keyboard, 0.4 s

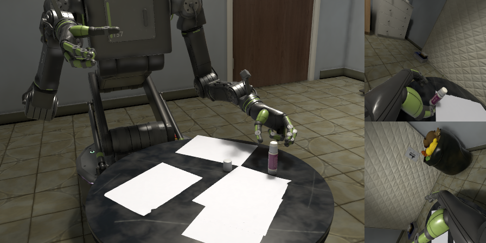R -182 103 779, 93 5 -36, -35 38 -86, 96, tips 15 -12 123, 24 105 124, 6 106 125, -10 40 66, -21 39 60. L 232 398 876, -20 47 -86, -98 -1 22, 56, tips 15 -11 124, 24 -82 125, 7 -82 125, -10 -40 66, -21 -39 60. Camera 869, -2 35 94, 100 5 0

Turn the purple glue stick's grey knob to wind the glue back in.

L> a7 f18 s31 x11 thumb 0 -5 0 index 0 5 0 middle 0 5 0 ring 0 0 -1 little 0 0 -1
